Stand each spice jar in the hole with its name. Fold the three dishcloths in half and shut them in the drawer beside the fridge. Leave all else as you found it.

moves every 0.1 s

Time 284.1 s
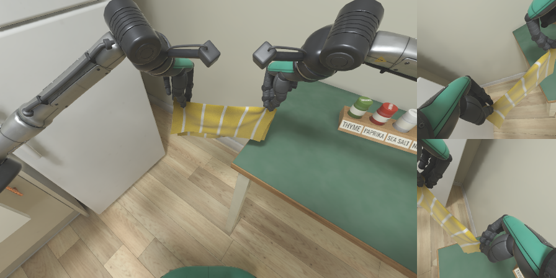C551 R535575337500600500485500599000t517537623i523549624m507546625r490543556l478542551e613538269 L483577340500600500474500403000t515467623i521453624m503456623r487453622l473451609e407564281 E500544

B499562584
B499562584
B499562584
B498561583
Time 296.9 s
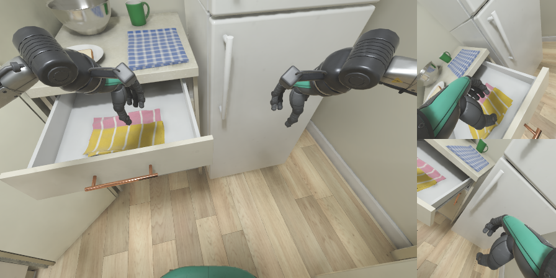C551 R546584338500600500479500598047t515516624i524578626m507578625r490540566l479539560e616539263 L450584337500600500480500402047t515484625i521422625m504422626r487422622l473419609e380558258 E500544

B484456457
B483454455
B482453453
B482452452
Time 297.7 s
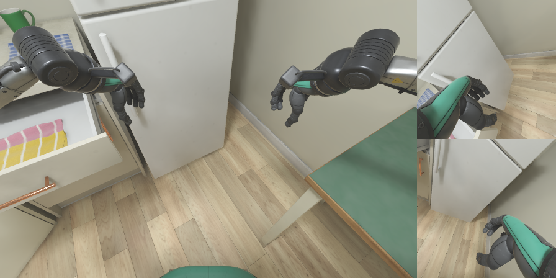C551 R545584338500600500479500598047t515516624i524578626m507578625r490540566l479539560e615539264 L450584337500600500480500402047t515484625i521422625m504422626r487422622l473419609e379558257 E500544

B480446447
B479446446
B479445446
B479445445
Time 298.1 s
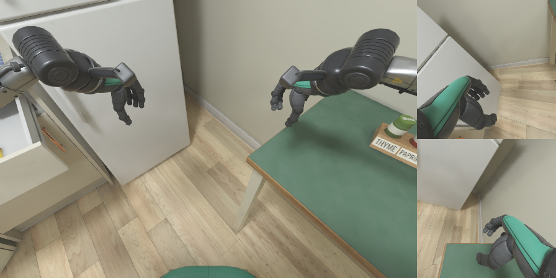C551 R545584338500600500479500598047t515516624i524578626m507578625r490540566l479539560e614539264 L450584337500600500480500402047t515484625i521422625m504422626r487422622l473419609e379558257 E500544

B479445445
B480445445
R499499499 B480445445
B479445445
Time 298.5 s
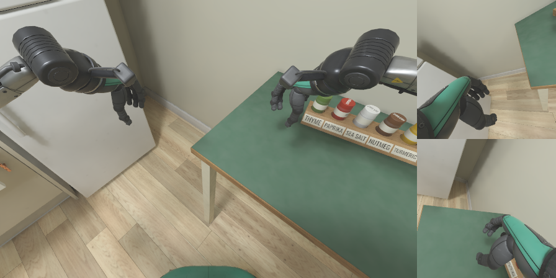C551 R545584338500600500479500598047t515516624i524578626m507578625r490540566l479539560e614539264 L450584337500600500480500402047t515484625i521422625m504422626r487422622l473419609e379558257 E500544

B479445446
B480446447
B480447447
B481448448
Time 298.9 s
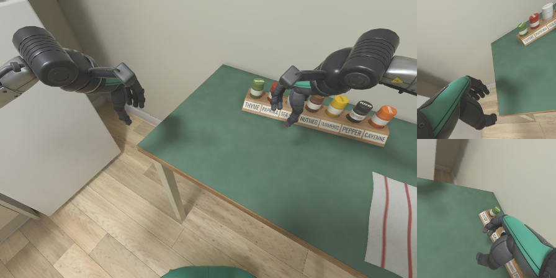C551 R545584338500600500479500598047t515516624i524578626m507578625r490540566l479539560e614539264 L450584337500600500480500402047t515484625i521422625m504422626r487422622l473419609e379558257 E500544

B481449449
B481450450
B482451451
B483452453
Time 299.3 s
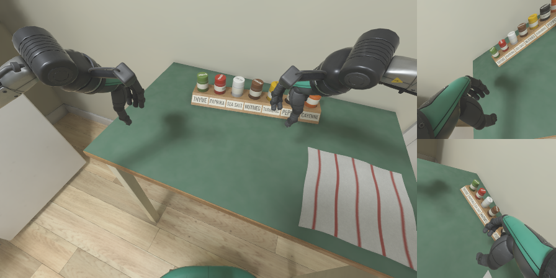C551 R545584338500600500479500598047t515516624i524578626m507578625r490540566l479539560e615539264 L450584337500600500480500402047t515484625i521422625m504422626r487422622l473419609e379558258 E500544

B483454455
B484456456
B485458457
B485459460
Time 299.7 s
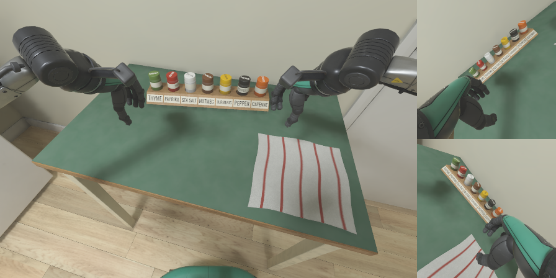C551 R545584338500600500479500598047t515516624i524578626m507578625r490540566l479539560e615539263 L450584337500600500480500402047t515484625i521422625m504422626r487422622l473419609e380558258 E500544

B486461462
B487464464
B488466466
B489468468
